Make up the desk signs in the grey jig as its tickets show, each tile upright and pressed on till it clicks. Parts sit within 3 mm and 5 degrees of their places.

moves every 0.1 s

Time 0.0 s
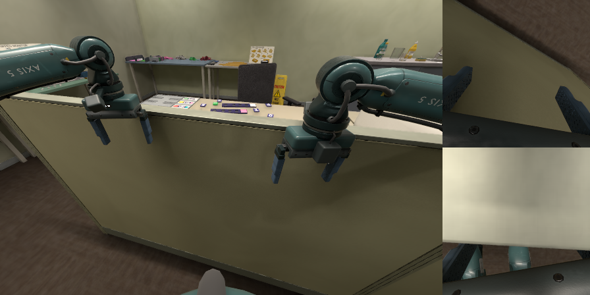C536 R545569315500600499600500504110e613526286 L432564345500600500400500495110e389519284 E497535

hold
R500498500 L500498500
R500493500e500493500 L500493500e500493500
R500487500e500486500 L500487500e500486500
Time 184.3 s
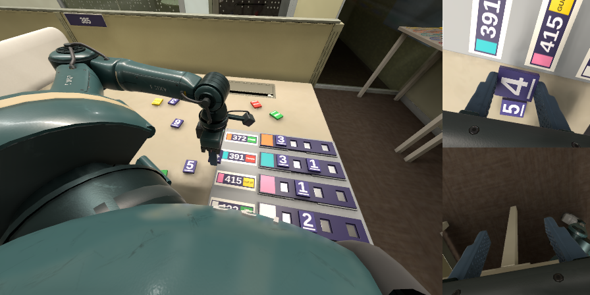C550 R641590278500600500482500402072e622534206 L496599323500600501483501401048e423540342 E542549

L539500465499500500500
L540500465
L541500465500500500500
L540500465
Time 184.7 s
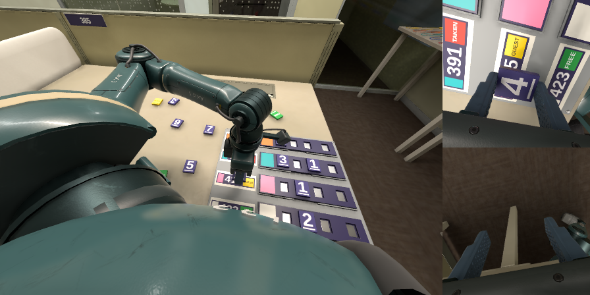C550 R641590278500600500482500402072e622534206 L514599307500600500483500401048e452543350 E542549

L540500465e568502498
L540500465
L540501466
L537504467
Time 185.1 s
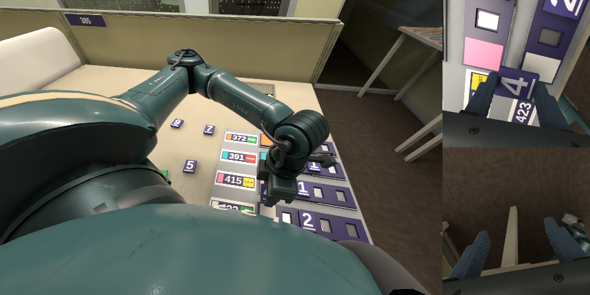C550 R641590278500600500482500402072e622534206 L531599292499600500483500401048e480545347 E542549

L533506471
L523509480
L514511488
L506507494
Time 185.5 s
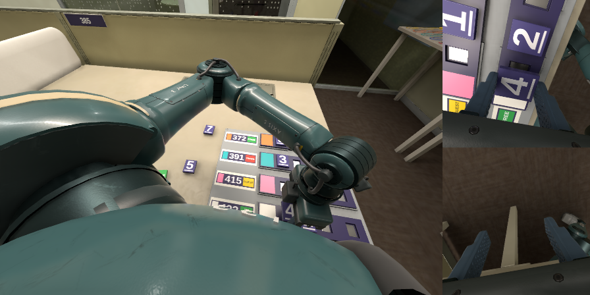C550 R641590278500600500482500402072e622534206 L542603283500600500483500401048e495548341 E542549

hold
L500500500
hold
L500501501
L500506500500501500500
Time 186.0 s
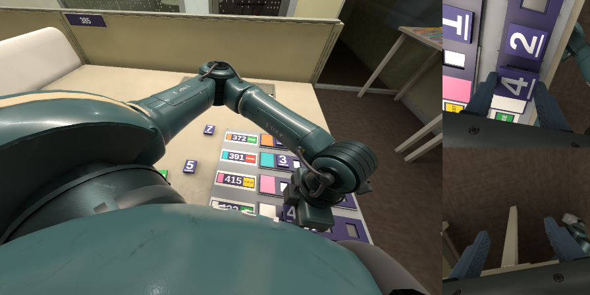C550 R641590278500600500482500402072e622534206 L543604282500600500483500401048e495548341 E542549

L499512500
L499514500
L500512500
L500508500
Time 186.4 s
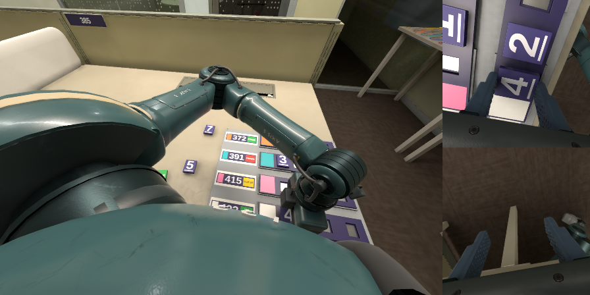C550 R641590278500600500482500402072e622534206 L542609282500600500482500402048e495551341 E542549

L500505500
L499505500
L499507500
L498512501500500502500
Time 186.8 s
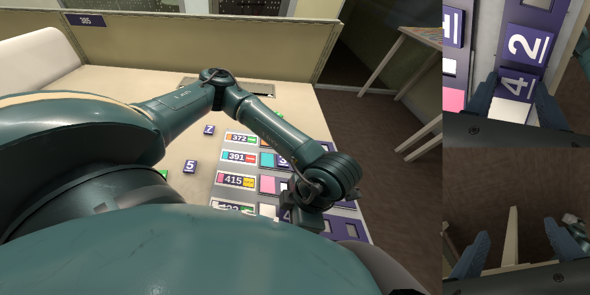C550 R641590278500600500482500402072e622534206 L542611282501600500482500402048e495552341 E542549

L497517501
L497518501
hold
hold
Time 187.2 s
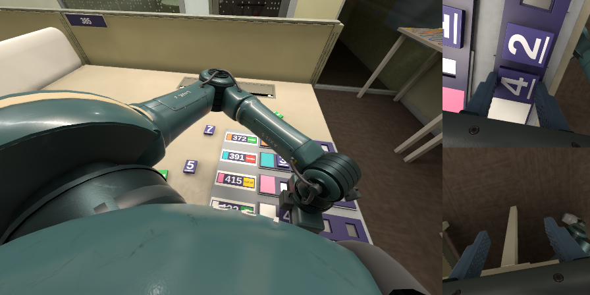C550 R642590278500600500482500402072e622534206 L543611283501600500482501402048e495552341 E542549

hold
L498509501
L499502500499500501500
L500499500
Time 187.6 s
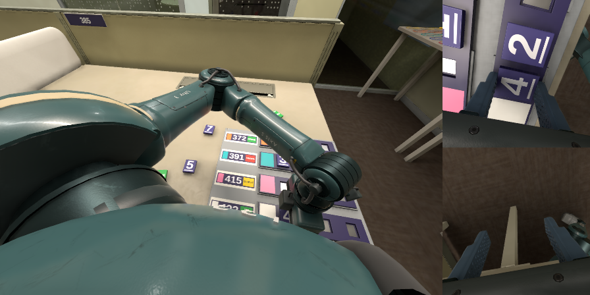C550 R641590278500600500482500402072e622534206 L542611282501600500482500402048e494552341 E542549

L500497500
L500497500500500501500
hold
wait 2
L500501500
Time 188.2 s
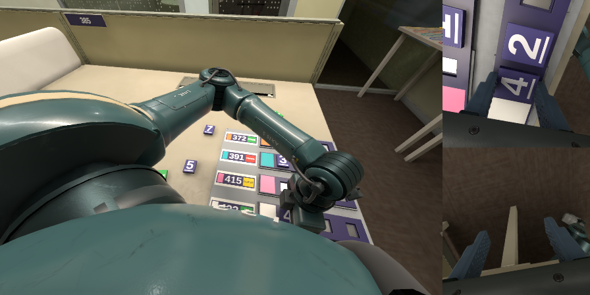C550 R641590278500600500482500402072e622534206 L542610282500600500482500402048e495552341 E542549

L500502500500500500510
hold
hold
hold
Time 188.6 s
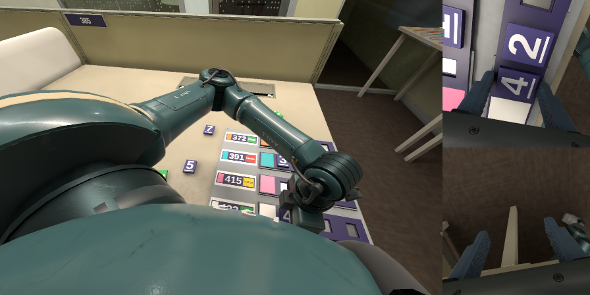C550 R641590278500600500482500402072e622534206 L542611282500600500482500402058e495552341 E542549

L500499500
L500492500
L500483503
L503478515
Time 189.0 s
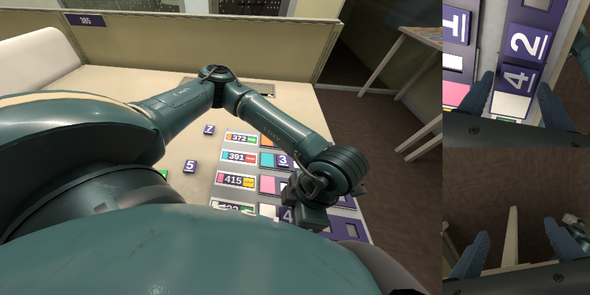C550 R641590278500600500482500402072e622534206 L542606284500600500482500402058e495550341 E542549

L506476529500501500510
L508482542
L509490550
L508496554500501500500
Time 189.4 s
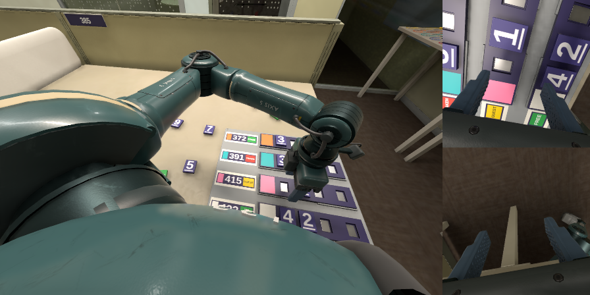C550 R641590278500600500482500402072e622534206 L546599303500600500481500402068e486545346 E542549

L506498554
L503500554e477494507
L501500554500501500500
L498500554
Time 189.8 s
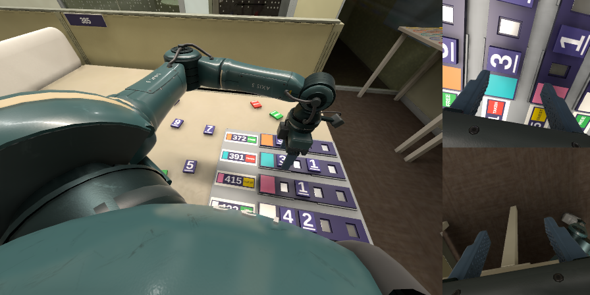C550 R641590278500600500482500402072e622534206 L547599326500600499480499402068e476543349 E542549

L495500554501501499500
L491500554501501499500
L487499553500501500500
L483500550500502500500
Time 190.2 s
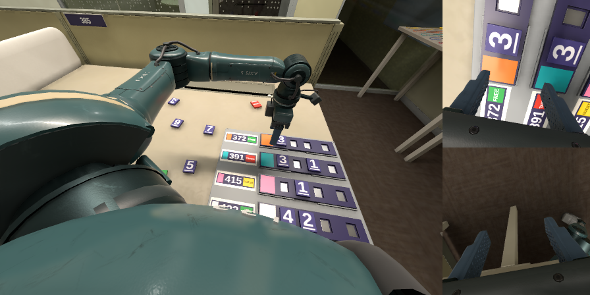C550 R641590278500600500482500402072e622534206 L542599350500600499478499402068e467542350 E542549

L478500548
L471500545501501500500
L466500542501501500500
L461500537500501500500
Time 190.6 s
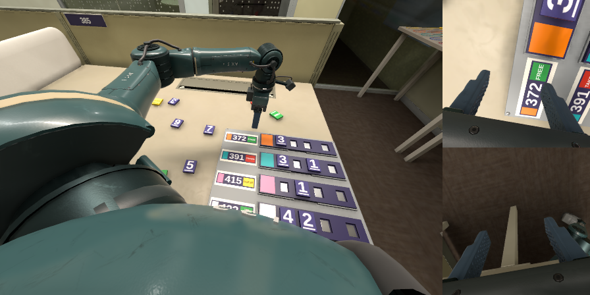C550 R641590278500600500482500402072e622534206 L528599369500600500476500403068e457542350 E542549

L457500532500502500500
L453500526
L450500521
L448501516500501500500e459495490
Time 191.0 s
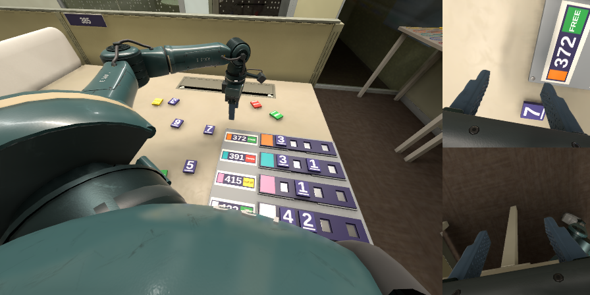C550 R641590278500600500482500402072e622534206 L510599379500600500475500403068e441542348 E542549

L448501513
L447500509500501500500
L446500505
L446500502500501500500
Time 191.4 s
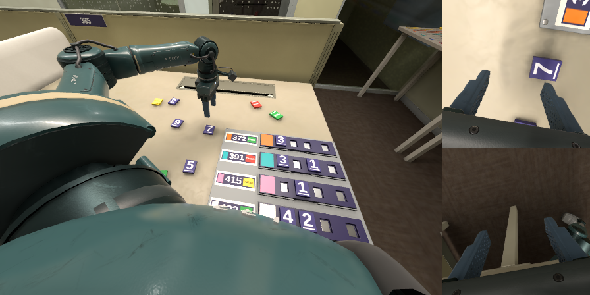C550 R641590278500600500482500402072e622534206 L484599383500600500473500404068e423540342 E542549

L446501500
L446502498500501501500
L447504496
L451509495500501500500
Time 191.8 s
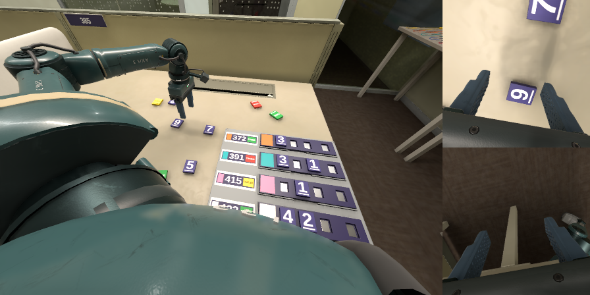C550 R641590278500600500482500402072e622534206 L463600382500600500472500404068e408539331 E542549

L458514495
L472517496
L486516498
L495510499
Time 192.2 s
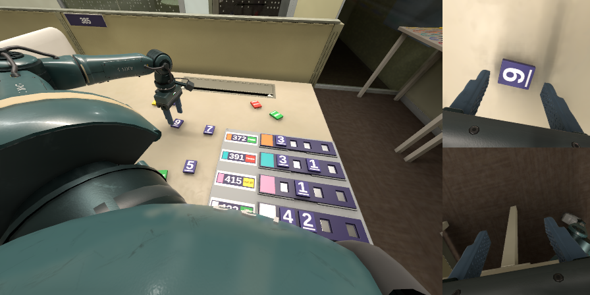C550 R641590278500600500482500402072e622534206 L450607380500600500471500404068e401537324 E542549

hold
L500500500
hold
L500501501
L500507501500501500500
L501513501
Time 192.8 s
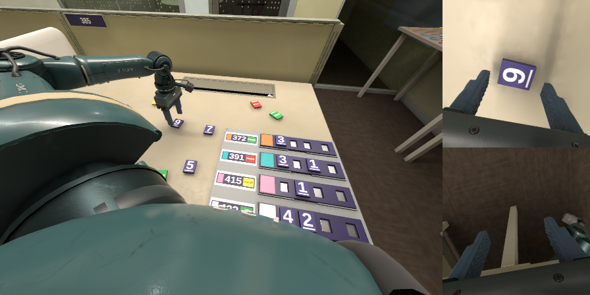C550 R641590278500600500482500402072e622534206 L450608381500600500470500405068e401538325 E542549

L501514501500501500500
L500512500
L500509500
L500505500
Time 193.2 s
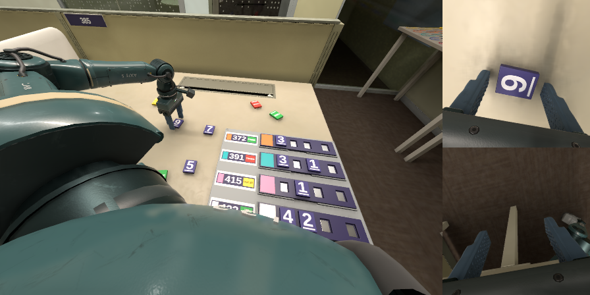C550 R641590278500600500482500402072e622534206 L450614381500600500469500405068e402538326 E542549

L500502500
hold
L500500500
L500500500500500500460
L500500500500500500460
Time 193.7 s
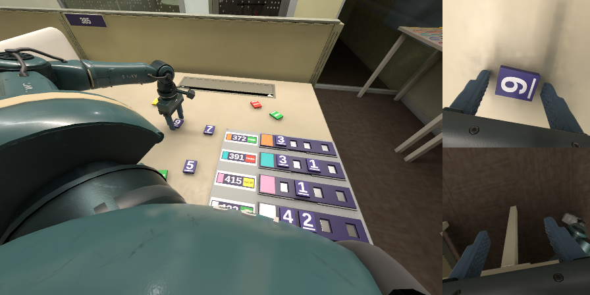C550 R641590278500600500482500402072e622534206 L450614381500600500469500405068e402538326 E542549

L500500500500500500460
L500500500500500500460
L500500500500500500460
L500500500500500500490
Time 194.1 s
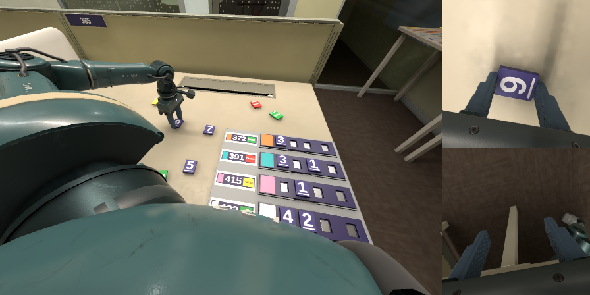C550 R641590278500600500482500402072e622534206 L450614381500600500469500405048e402538326 E542549

L500498500500500500490
L500491500500500500490
L502482501
L512473503
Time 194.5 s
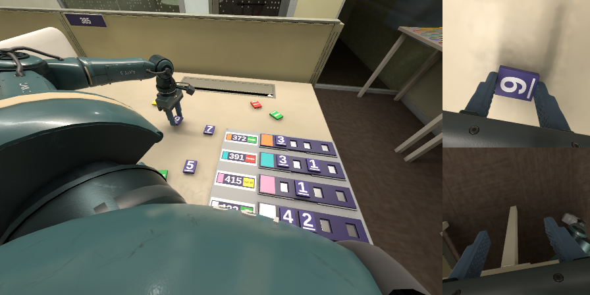C550 R641590278500600500482500402072e622534206 L451609381500600500470500405048e402538325 E542549

L524469505
L538475508
L548484509500499500500
L553492508500498500500
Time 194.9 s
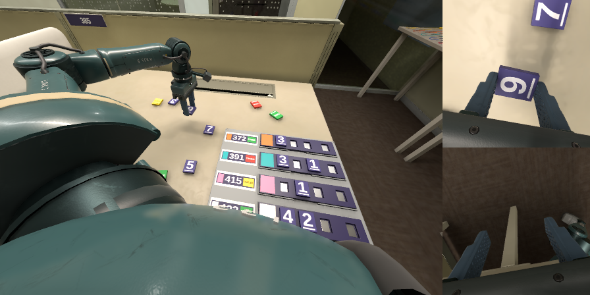C550 R641590278500600500482500402072e622534206 L465600384500600500470500405048e410539333 E542549

L554497506500498500500e537502527
L555500503e540500525
L555499500500499500500
L555500495500498500500
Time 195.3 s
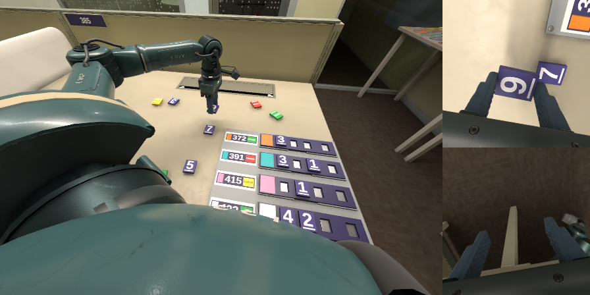C550 R641590278500600500482500402072e622534206 L489599385500600499472499404048e427540343 E542549

L554500492501498500500
L553500488501498500500
L552500484500498500500
L550500479
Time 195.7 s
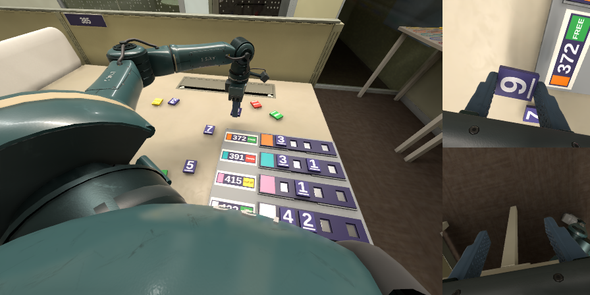C550 R641590278500600500482500402072e622534206 L513599380499600500476500403048e445541349 E542549

L549500475500499500500
L547500471500498499500e535498503
L544500468500498499500
L541499465500498500500
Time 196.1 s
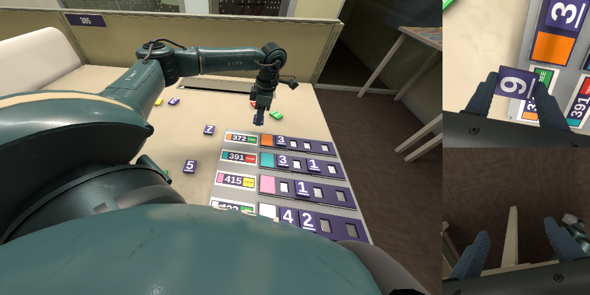C550 R641590278500600500482500402072e622534206 L533599368500600500478500402048e460541351 E542549

L539500461
L536500458500499500500
L533500457500498499500
L530500455
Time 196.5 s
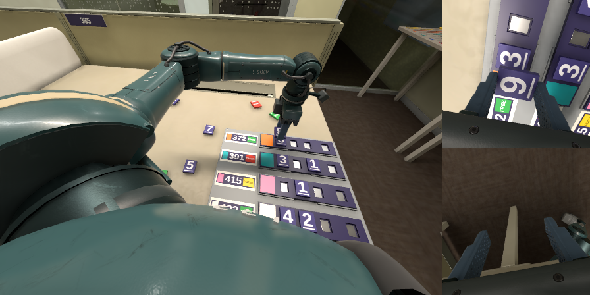C550 R641590278500600500482500402072e622534206 L550599350500600500481500402048e474542349 E542549

L528502454500499500500
L525504455500499500500
L521507459500499500500
L514510471
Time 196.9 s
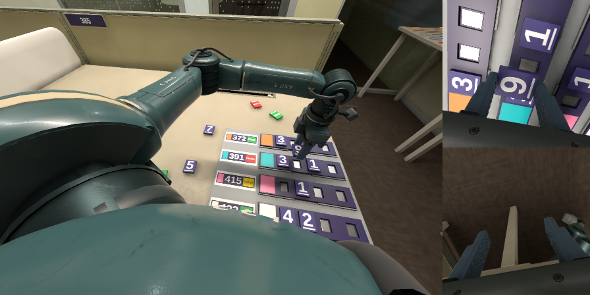C550 R641590278500600500482500402072e622534206 L561601331500600501482500402048e487544346 E542549

L507512483
L503508492
hold
hold
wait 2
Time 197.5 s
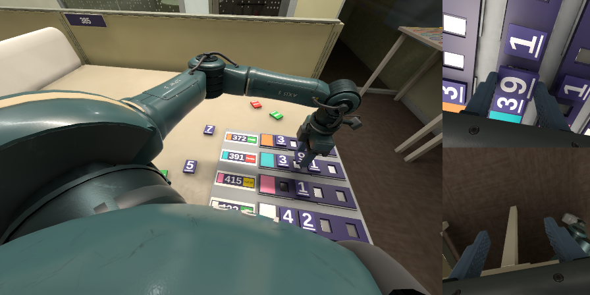C550 R641590278500600500482500402072e622534206 L563604326500600500482500402048e490545344 E542549

L499506500
L499512500
L499514501
L499511501
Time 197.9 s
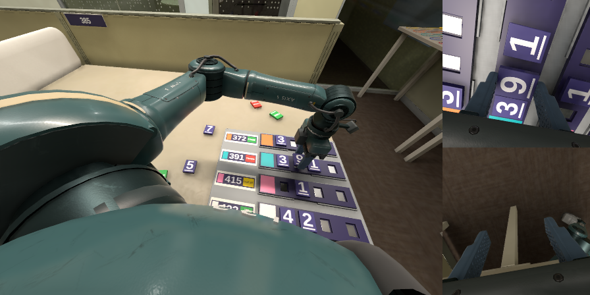C550 R641590278500600500482500402072e622534206 L563608326500600500482500402048e489547344 E542549

L500508500
L500505500
L500505500
L499508500
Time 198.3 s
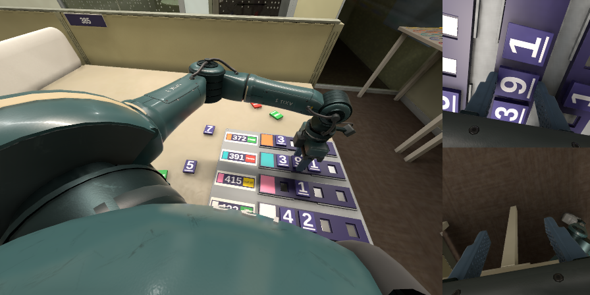C550 R641590278500600500482500402072e622534206 L563610326500600500482500402048e489548344 E542549

L497516500499500502500
L496522501499500503500
L496524501
hold
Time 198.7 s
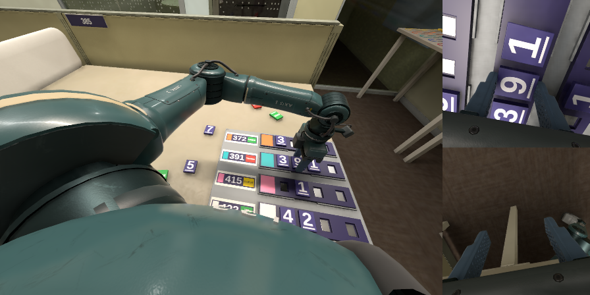C550 R642590278500600500482500402072e622534206 L563611327500600500482500402048e490549345 E542549

hold
L498512501500500502500
L499502500500500501500
L500499500
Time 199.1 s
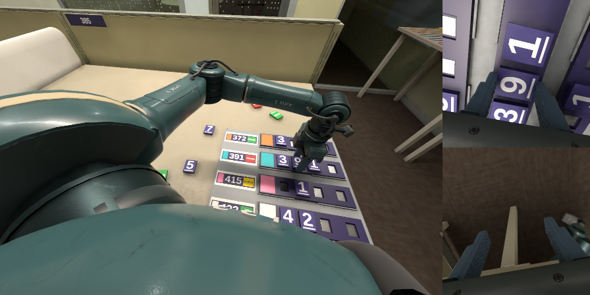C550 R641591278500600500482500402072e622534206 L562611326500600500482500402048e489549344 E542549

L500497500
hold
L500498500500500500500
hold
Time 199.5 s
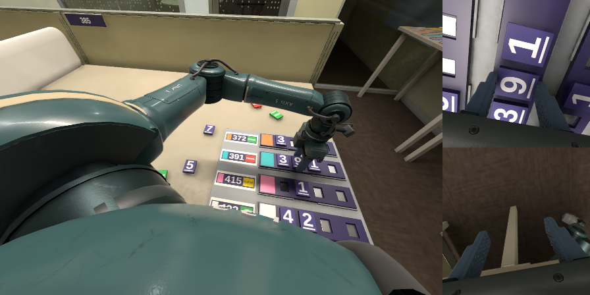C550 R641590278500600500482500402072e622534206 L562611326500600500482500402048e489549344 E542549

hold
L500497500
hold
hold
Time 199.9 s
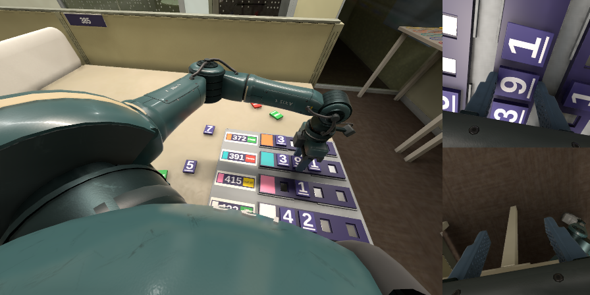C550 R641590278500600500482500402072e622534206 L562610326500600500482500402048e489548344 E542549

hold
L500501500
L500503500500500500510
hold
hold
